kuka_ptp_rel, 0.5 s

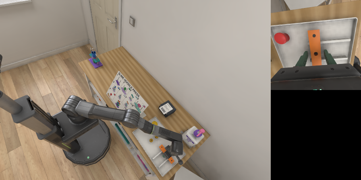R joints 53 85 14 0 81 -141, 470 -661 802, 0 0 -100, -100 5 0, 55. Torso joints 462. Base. Camera 73 -548 1928, 42 38 -83, 78 -61 11

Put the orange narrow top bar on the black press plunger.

PTP_REL {A1 -0.03, A2 -0.63, A3 0.14, A4 0.00, A5 0.48, A6 0.03}
GRIP(22.7)
